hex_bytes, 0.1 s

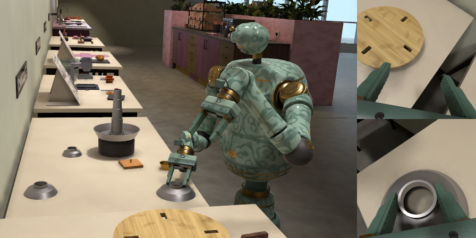R 29 664 1620, -22 61 -76, -96 1 28, 56. L 91 360 1261, -53 71 -47, -66 0 75, 78. Base. Camera 708, 1 24 97, 100 -5 0

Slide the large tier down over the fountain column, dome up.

8448017D28008008009288008008008008008004A7800800800
